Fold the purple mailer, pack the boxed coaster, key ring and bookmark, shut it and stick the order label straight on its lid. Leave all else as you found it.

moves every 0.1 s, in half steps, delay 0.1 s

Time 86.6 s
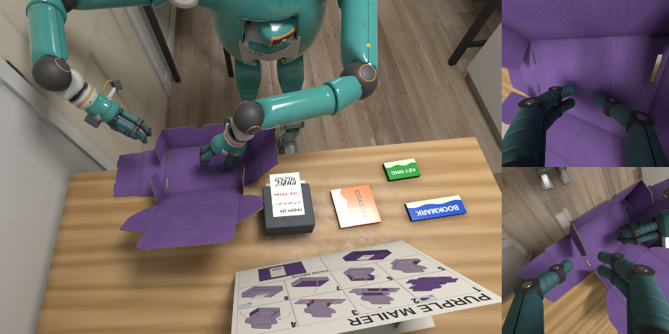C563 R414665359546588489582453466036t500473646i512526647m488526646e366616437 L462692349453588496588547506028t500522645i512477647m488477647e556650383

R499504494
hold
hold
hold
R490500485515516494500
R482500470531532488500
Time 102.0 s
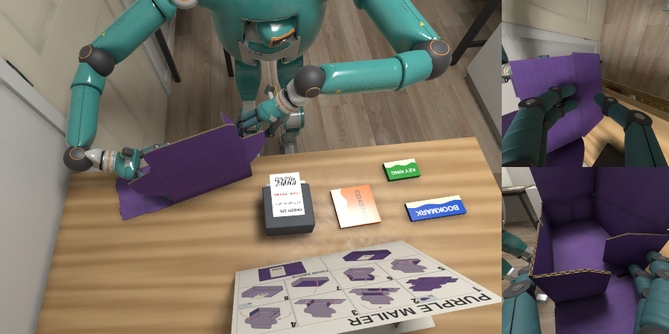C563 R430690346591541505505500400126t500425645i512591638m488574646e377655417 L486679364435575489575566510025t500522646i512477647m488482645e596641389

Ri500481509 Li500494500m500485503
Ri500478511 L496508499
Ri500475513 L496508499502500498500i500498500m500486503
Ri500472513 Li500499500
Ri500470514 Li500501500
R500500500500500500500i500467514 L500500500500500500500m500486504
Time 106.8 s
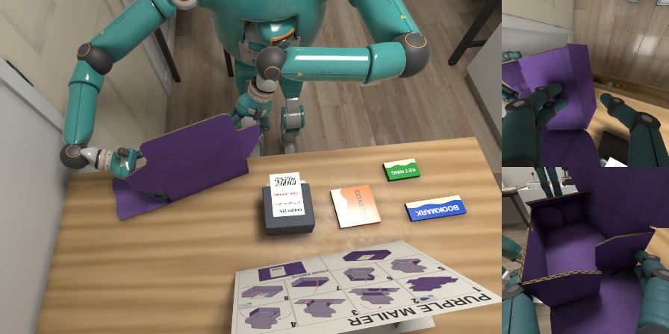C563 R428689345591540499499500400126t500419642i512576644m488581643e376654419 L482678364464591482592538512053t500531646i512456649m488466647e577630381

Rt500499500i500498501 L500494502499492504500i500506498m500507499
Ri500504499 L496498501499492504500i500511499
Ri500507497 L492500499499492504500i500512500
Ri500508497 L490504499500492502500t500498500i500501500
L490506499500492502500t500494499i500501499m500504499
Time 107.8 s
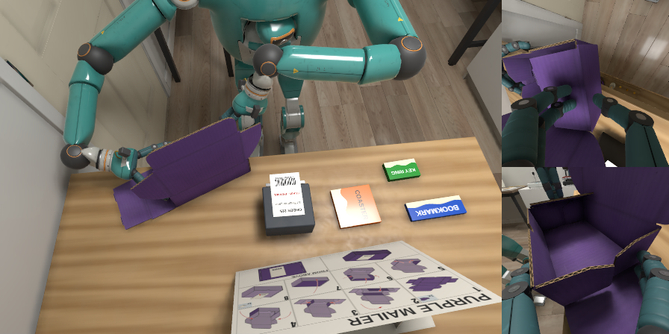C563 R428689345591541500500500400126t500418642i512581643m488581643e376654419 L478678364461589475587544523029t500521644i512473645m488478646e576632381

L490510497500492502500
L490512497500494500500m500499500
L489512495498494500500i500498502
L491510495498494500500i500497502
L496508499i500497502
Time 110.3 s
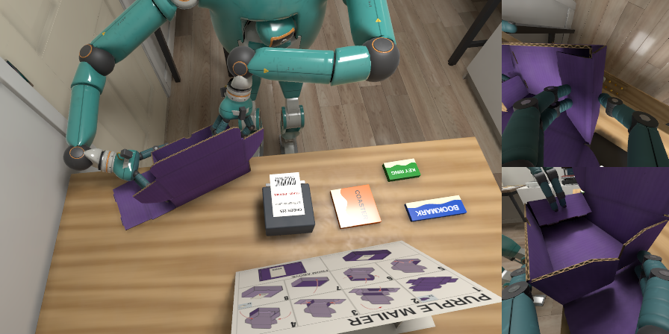C563 R428692345591540499499499400126t500418642i512581643m488581643e376655419 L474685363482593467587531538038t500528645i512472647m488473647e561630380

L496528499500492466500i500503499
L498528500498492466500t500495499i500505499m500505499
L500522500497494474500t500495499i500505499
L500512500
R500500500 Lt500497499i500502500
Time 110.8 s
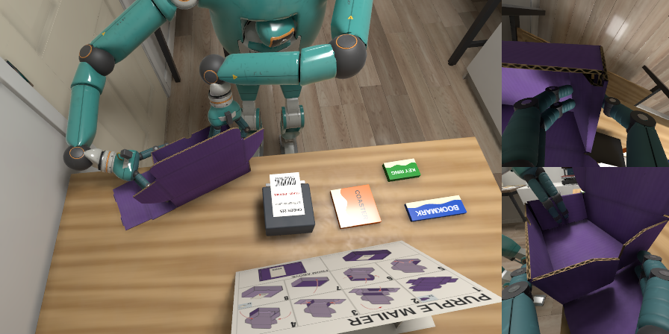C563 R428692345591540499499500400126t500418642i512581643m488581643e376655419 L474691363509593465590508544030t500524645i512475646m488478646e543628382

Lt500499500m500501500
Li500500501m500500501
Lt500500501i500499501m500499501
Lt500497500i500503500m500502500
L502502502500502502500t500493498i500506498m500505498
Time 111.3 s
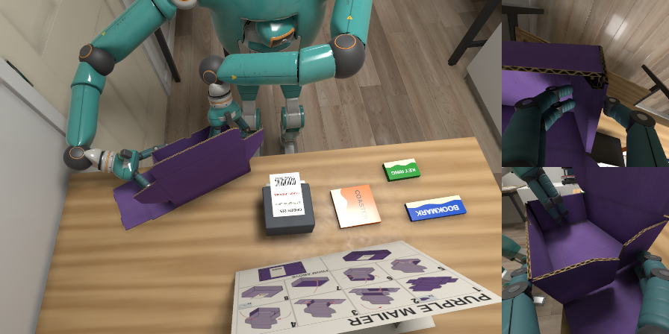C563 R428692345591540499499500400126t500418642i512581643m488581643e376655419 L474691363509593465590508544031t500524645i512474647m488477647e543628382

L504502501499502504500t500488496i500510497m500509497
L504502501499502504500t500488496i500510497m500509497
L504500501499502504500t500488496i500510498m500510497
L504500501499500504500t500489496i500509498m500510497
L504500501499500504500t500489496i500509498m500511497
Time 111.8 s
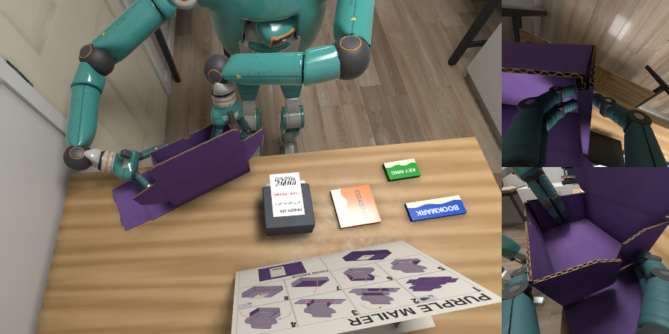C563 R428692345591540499499500400126t500418642i512581643m488581643e376655419 L475691363505593464590511542019t500517643i512480645m488482645e546629381

L504500501499502504500t500488496i500510498m500511497
L504500501499502504500m500511497
L504500501499500504500t500487495i500510497m500512496
L504500501499502504500i500511496
L504500501499502504500
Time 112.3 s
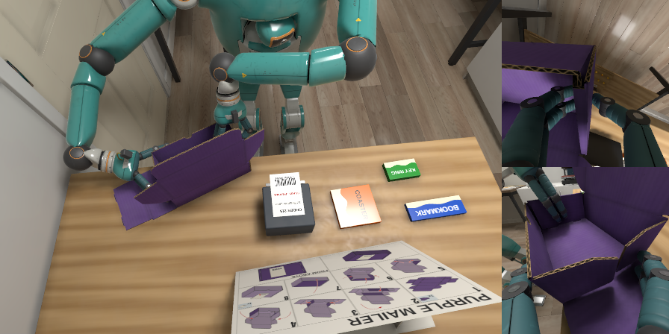C563 R428692345591540499499500400126t500418642i512581643m488581643e376655419 L476691364501593463590515541017t500516644i512481646m488483645e549629381

L504500501499500504500
L502502504499500504500
L502502502
L502500500500502502500
hold
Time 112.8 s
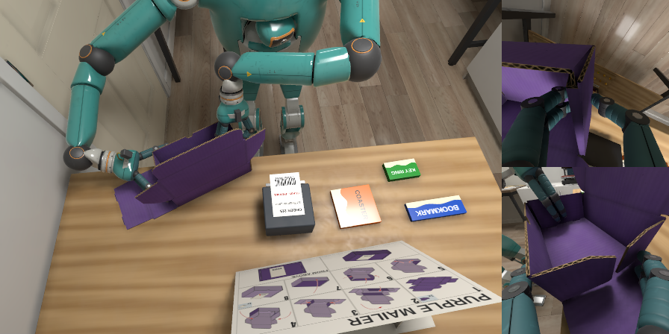C563 R428692345591540499499500400126t500418642i512581643m488581643e376655419 L476691364498592462590519540015t500515643i512482645m488484645e552630380

L500500500500500500500
Lt500488496i500510497m500512496
hold
hold
hold
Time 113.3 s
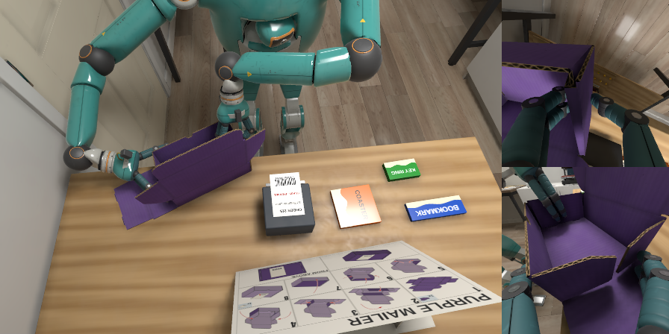C563 R428692345591540499499500400126t500418642i512581643m488581643e376655419 L476691364498592462590519540013t500514644i512483645m488485645e552630380

Li500510497m500513496
hold
hold
Lt500487495
hold
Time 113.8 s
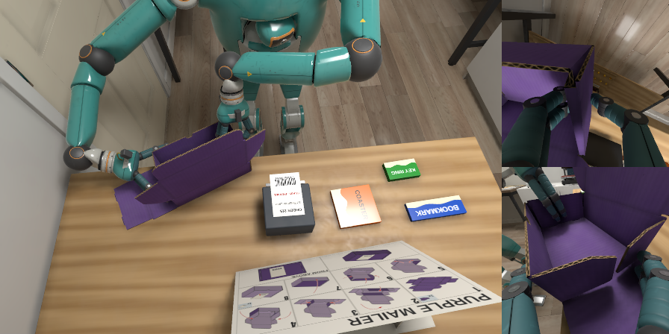C563 R428692345591540499499500400126t500418642i512581643m488581643e376655419 L476691364498592462590519540012t500514644i512484646m488486646e552630380

hold
hold
hold
R492478501499500508500
R482456504500500516500t500504502i500496502m500496502
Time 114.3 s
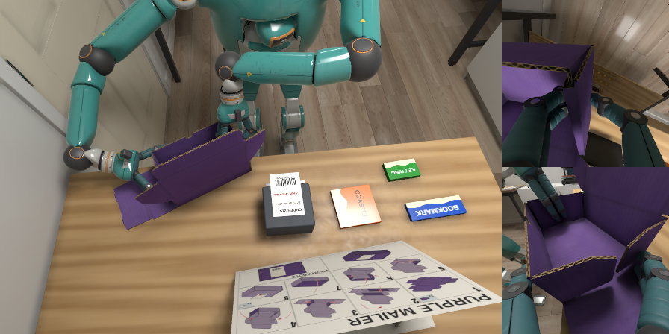C563 R428691345591541499499500400126t500418642i512581643m488581643e376655419 L476691364498592462590519540011t500514644i512485646m488486646e552630380

R481448509499500522500t500507504 Li500510496m500513494
R484452514499498526500t500511505i500494503m500494503 Lt500488495i500509496m500512495
R484452516498498529500t500502501i500499501m500499501
R486454518496498529500t500503501i500496502m500497502 Li500509497m500513495
R490462517491492521500t500498499
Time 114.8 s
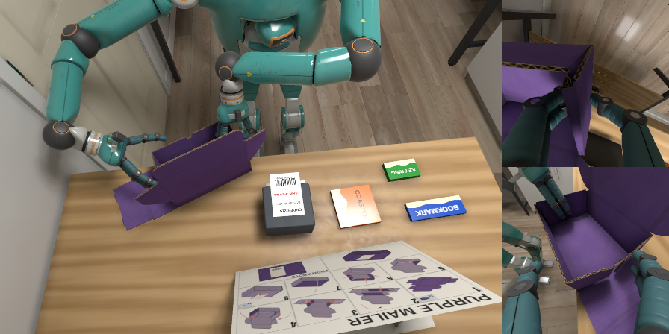C563 R423678348579561499500498400126t500425646i512577645m488577645e371642423 L476691364498592462590519540010t500513644i512485645m488487645e552630380

R496472517485482512500t500502500i500494501m500494501 L502500500
R502480514481474509500t500503500i500495501m500494501 L507500493500508500500
R504480514476470505500t500503501i500498501m500496501e500484500 L512500486500514500500e524492497
R506482515476470505500t500509503i500494502m500493502 L516500484500516500500
R506482515476470505500t500504500i500496500m500495500 L514500484500518500500
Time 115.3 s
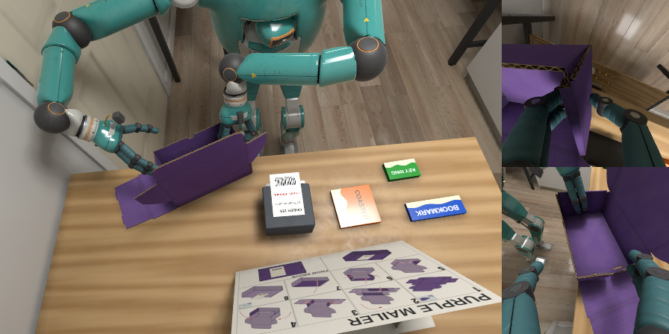C563 R422671352572569502521481404126t500428646i512571647m488570647e369634425 L478691362495592462592518533010t500513644i512486645m488487645e554629380

R504482514476470505500m500496499 L514500484500518502500
R504482514476470505500t500500498i500498499m500498499 L514500482500518502500
R510484513478470503500t500502499i500497499m500498499 L514500480500518500500
R513484510476470503500m500496500 L512500480500518500500
R521486505476470501500t500504500i500496500 L512500482500518500500
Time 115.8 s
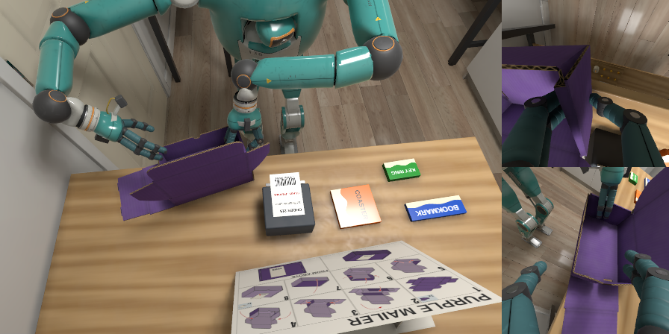C563 R424667356568573506547463420114t500434646i512564647m488564647e369632426 L482692358489593464597519517009t500513644i512486645m488488645e562629380

R528488500476472501500t500504500i500496500m500495500 L512500482500518500500
R532490498476472499500i500495500 L512500480500520500500
R534490500476472499500t500503500m500495500 L512498480498520500500
R534488500474472499500t500503500i500496500m500496500 L510498481498518500500
R532488498474472499500t500503500i500495500m500495500 L510500483500518502500
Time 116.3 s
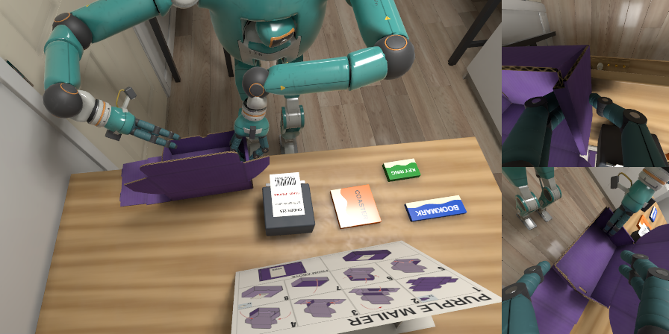C563 R432664357566575506566447447102t500439646i512559647m488558647e370634423 L485691353483592466598518500008t500513644i512487645m488488645e569629380

R532490498476472499500t500503500i500495500m500496500 L505500489t500488495i500508497m500511496
R532490498476472501500t500507500i500495500m500495500 L503500496500504500500
R531494494478476499500t500503500i500495500m500496500
R529502492483482496500t500507500i500495500m500495500
R529504488485484494500t500502500i500495500m500495500e510512485
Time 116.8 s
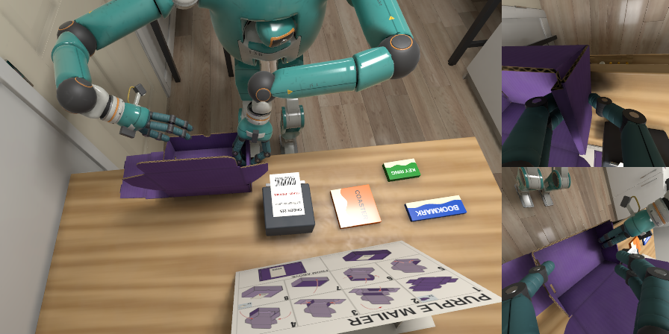C563 R441661356565576505575438478090t500445646i512552647m488552647e373637419 L486691351480592468598519493007t500512643i512487645m488489645e571629381

R528504486485484494500t500506500i500495500m500495500
R531504488487486494500t500502500i500495500m500495500
R531506488487486494500t500507500i500495500m500495500
R528504486485484496500t500503500i500495500m500495500
R528504486485486496500t500507500i500495500m500495500
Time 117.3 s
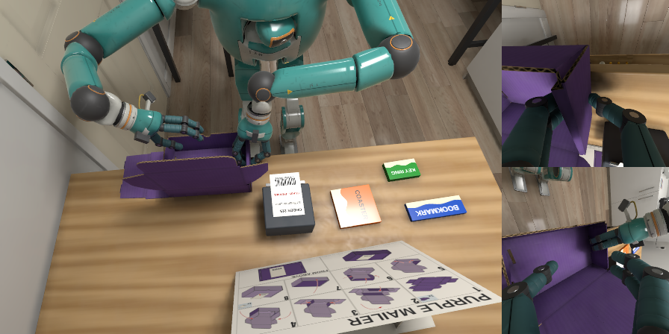C563 R449663352568573505573432497076t500451646i512545647m488545646e376641414 L486692351480592467598519493007t500512643i512487645m488489645e571629380

R527504488t500507500i500495500m500495500
R525504489498504496500t500502500i500497500m500497500
R524504487500508498500t500508499i500492499m500492499
R527504488500506498500t500504500i500495500m500495500
R527502488500506498500t500505500i500495500m500495500
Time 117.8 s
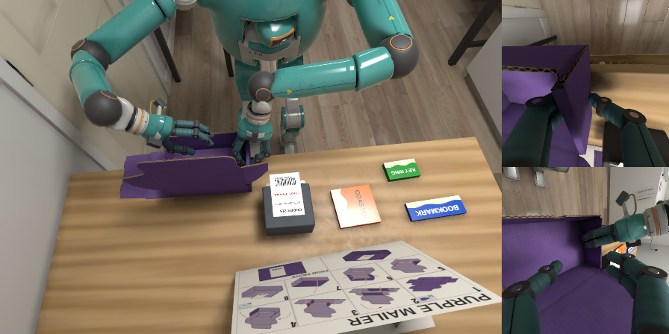C563 R457664349570571502571430502061t500459645i512538646m488537646e380645410 L486691351480592467598519493006t500512643i512487645m488489645e571629380

R525504489500508498500t500505500i500495500m500495500
R525504489500508498500t500505500i500495500
R525504489500506498500t500505500i500495500m500495500 Li500508497m500512495
R526502486500506498500t500505500i500495500m500496500
R525502489500506498500t500505500m500496500
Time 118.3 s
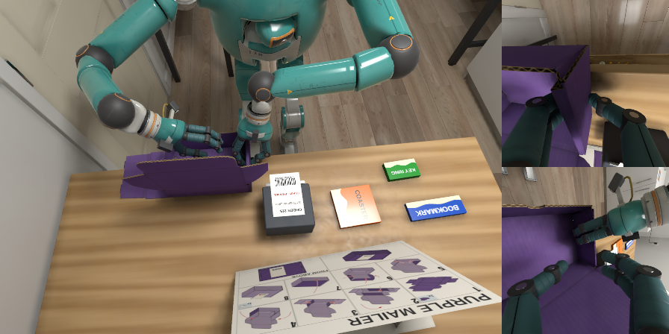C563 R464664346571570498570429498048t500466646i512531646m488531646e383647407 L486692351480592467598519493006t500511643i512488645m488489645e571629380

R515502494t500504499i500498500m500498500
R504502498t500509498i500494499m500494499
Rt500503500i500498500m500499500
Rt500506499i500495499m500495499
R506500499t500497501i500502501m500502501 Lt500490496i500506498m500510496
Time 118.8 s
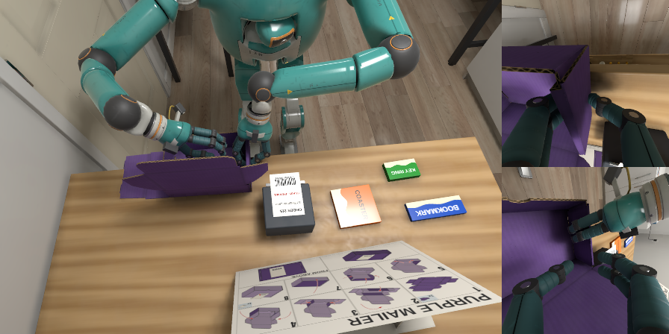C563 R466665344572570496569428496035t500474645i512526646m488526646e384648405 L486692351480592467598519493005t500511643i512488645m488490645e571629380

R541496491500504498500e518498482 Lt500493498i500504499m500508497
R578494480499508494500e536502465 Lt500494499i500502500m500506498
R596498479 Lt500496499m500505498
R595506486499504496500 Li500501499m500505498
R576514492 Lt500497499
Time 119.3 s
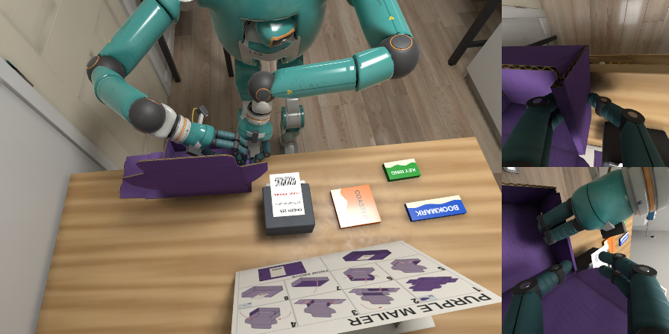C563 R483664341573568494567426494039t500471645i512528647m488528647e391648399 L486692351480592467598519493006t500511644i512488646m488489645e571629381

R552522497 Lt500498499i500501499m500505498
R526516499 Lt500497499i500502499m500506498
R508506501 Li500502500m500505498
hold
hold
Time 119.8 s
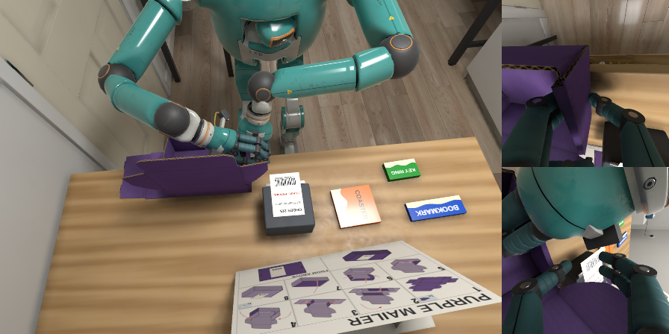C563 R493668340574567493567426493039t500471645i512528647m488528647e399652394 L486692351480592467598519493007t500512644i512487645m488489645e571629381

Li500501500m500505499
hold
R500504498
R500510498 Lm500505498
R498518498 Li500502499
R494522501
R494522501
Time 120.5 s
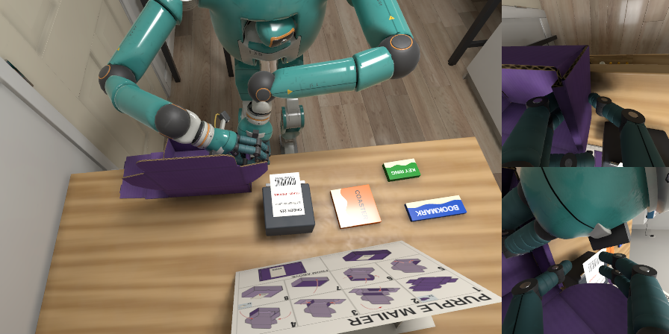C563 R493669340574567493567426493039t500471645i512528647m488528647e398653395 L486691351480592467598519493007t500512645i512487646m488489646e571629381

R494524501
R492530499t500496501
R492536499t500492502
R494540499t500487504
R494544499t500481505
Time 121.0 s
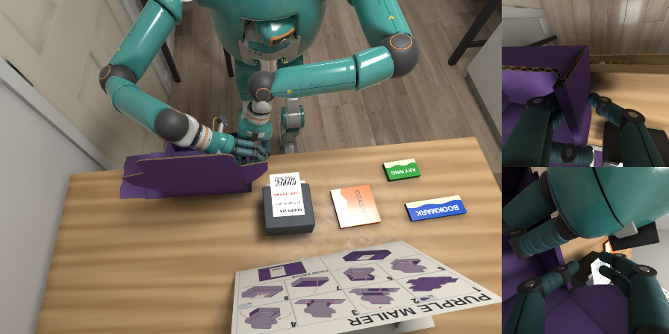C563 R491673340574567492566425494027t500484642i512528647m488528647e397655396 L486691351480592467598519493007t500512645i512488646m488489646e571629381

R496546499t500476506 Lt500495499m500506498
R498542498t500470507 Lt500494498i500502499
Rt500465508 Li500503499m500507497
Rt500461508
Rt500457507 Lt500494498i500504499m500508497
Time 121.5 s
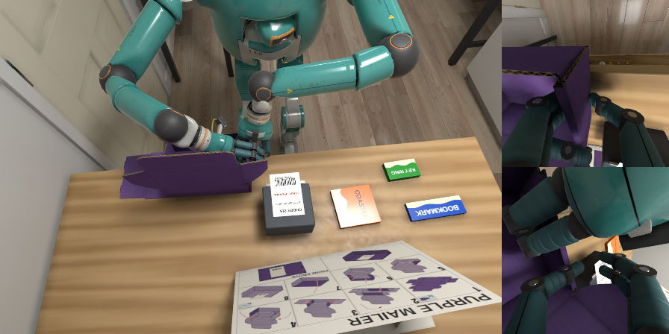C563 R490675340574567492567426494021t500490639i512528647m488528647e397655397 L486692351480592467598519493006t500511645i512487646m488489646e571629381

Rt500453506
Rt500450505
Rt500449505
Rt500450504
Rt500450504 Lt500492496i500505498m500510495
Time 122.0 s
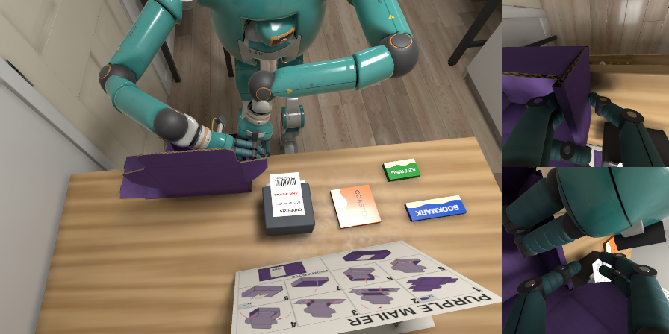C563 R490674340574566491566425494026t500484641i512528647m488528647e397655397 L486691351480592467598519493006t500511645i512487646m488489646e571629381

R500534498t500451503 Lt500485493i500511496m500516493
R504518499t500454504i500498500m500497500 Lt500479489i500516493m500520489
R508504499t500456502
R506494499 Lt500482491i500514494m500519491
R498478502t500469499m500499500e498482496 Lt500487494i500510496m500514493
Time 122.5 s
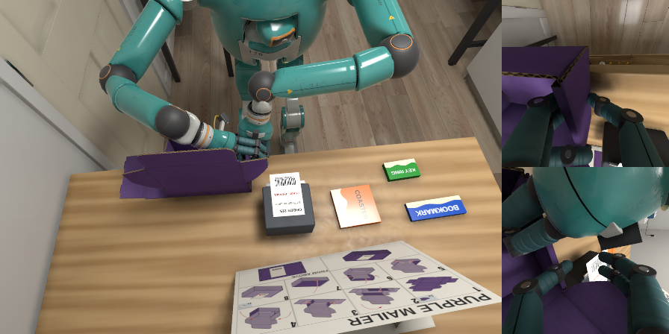C563 R492670340574567492567426494040t500469646i512527647m488526647e398653395 L486692351480592467598519493004t500510644i512488646m488490646e571629381

R487462506t500477499i500499500 Lt500493497i500506498m500510496
R461466511501504506500t500488499 Lt500497499i500502499m500504498
R438480518503508510500t500494499m500501500 Lt500501500i500499500m500500499
R424488524504510512500t500511499i500495498m500495498 Lt500501500i500498500m500498500
R418496525504510516500t500506499i500502500m500502500 L498500500t500499500i500501500m500501500
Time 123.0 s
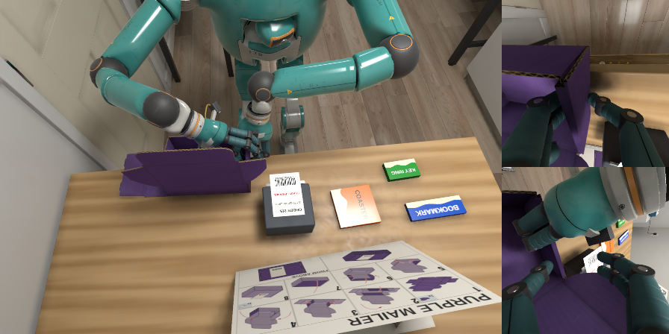C563 R485663342571570491569428491066t500443646i512525647m488525647e393647397 L486691351480592467598519493006t500511645i512487646m488488646e571629381

R417498525506510515500t500514499 Lt500500499i500499500m500499500
R418500525506512513500t500514500 Lt500502500i500498500m500498500
R419504527505520509500t500513500 Lt500512500i500489500m500489500
R419508531505530505500t500512500i500504500m500504500e439462576 L500498500t500514500i500488500m500489500
R417508531504536501500t500503500i500501500m500501500e439452589 L503478508t500510500i500493500m500492500
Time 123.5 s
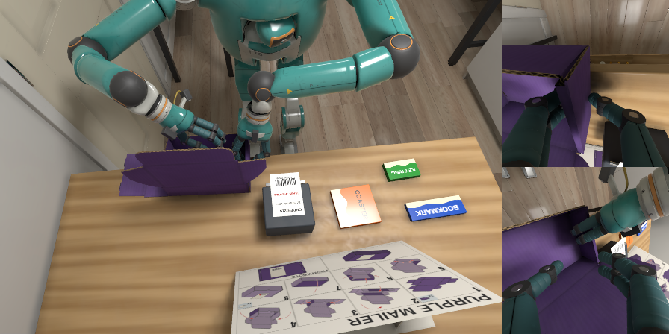C563 R463663349560578485575438478049t500460646i512527647m488527646e379640410 L486691351480592467598519493014t500515645i512484646m488484647e571629381

R419508531502538500500t500502500i500502500m500502500e446440596 L504452516t500504500i500498500m500497500
R419510531502538500500t500501500i500499500m500499500 L504430516
R419510531504538499500t500504500i500502500m500502500 L499420508502500500500e498452502
R421512530504534499500 L480438499513500506500e486468500
R425512528504528499500e524346576 L456458488528498515500
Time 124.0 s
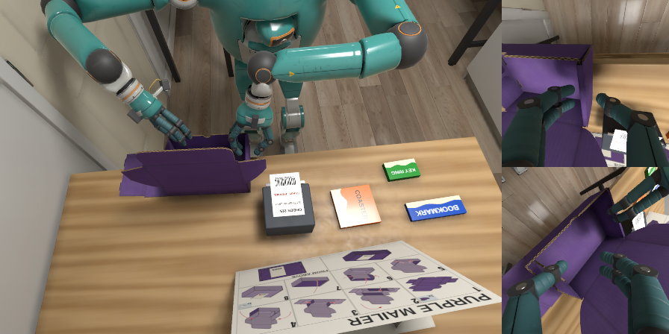C563 R440665357552579467563439451046t500466646i512529647m488528647e365621436 L486677353480592468598519493031t500525645i512477646m488477647e572621381

R422512520502522500500e535372556 L437478478541498523500
R413512513500516500500 L426496471546498526500
R413518513500512500500 L420534472533500524500
R417524513502510500500 L420570476512500517500
R433542509 L446584485501498510500
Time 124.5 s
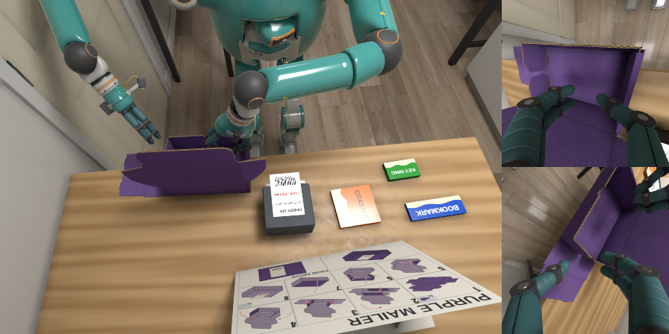C563 R418669362545579459552440439045t500468646i512530647m488530647e371593452 L469674348462592498592538504031t500524645i512477646m488477647e559627380

R448562505 L475576493
R462574501 L493558495
R470574500 L500538498
R480570501 L500528500
R492564501 L500524500
